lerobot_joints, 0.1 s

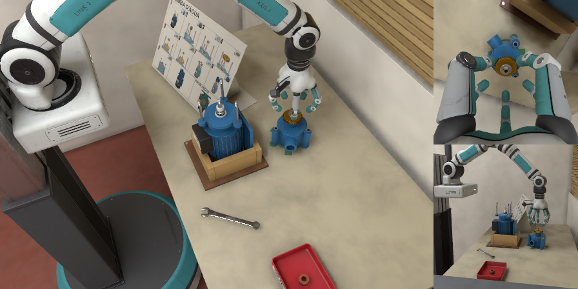R joints 11 52 83 0 45 -73, 666 -121 157, 0 0 -100, 48 88 0, 72, tips 0 -44 147, 41 -13 147, 26 36 147, -26 35 147, -41 -14 147. Torso joints 750. Base. Camera 230 -786 973, 17 60 -78, 93 -37 -8
{"j1.pos": 11.3, "j2.pos": 51.6, "j3.pos": 83.0, "j4.pos": 0.1, "j5.pos": 45.4, "j6.pos": -72.9, "grip.pos": 45, "thumb_x.pos": 0.0, "thumb_y.pos": -43.9, "thumb_z.pos": 147.0, "index_x.pos": 41.3, "index_y.pos": -13.3, "index_z.pos": 146.9, "middle_x.pos": 26.0, "middle_y.pos": 35.7, "middle_z.pos": 146.8, "ring_x.pos": -26.0, "ring_y.pos": 35.3, "ring_z.pos": 147.1, "little_x.pos": -41.4, "little_y.pos": -13.5, "little_z.pos": 146.7, "t1.pos": 749.5, "forward.pos": 0.0, "left.pos": 0.0, "turn_left.pos": 0.0}

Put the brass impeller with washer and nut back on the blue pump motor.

{"j1.pos": 11.3, "j2.pos": 53.3, "j3.pos": 82.2, "j4.pos": 0.1, "j5.pos": 44.5, "j6.pos": -72.9, "grip.pos": 46, "thumb_x.pos": 0.0, "thumb_y.pos": -44.0, "thumb_z.pos": 147.0, "index_x.pos": 41.5, "index_y.pos": -13.2, "index_z.pos": 146.9, "middle_x.pos": 26.1, "middle_y.pos": 35.5, "middle_z.pos": 146.7, "ring_x.pos": -26.1, "ring_y.pos": 35.3, "ring_z.pos": 147.0, "little_x.pos": -41.5, "little_y.pos": -13.5, "little_z.pos": 146.7, "t1.pos": 749.4, "forward.pos": 0.0, "left.pos": 0.0, "turn_left.pos": 0.0}
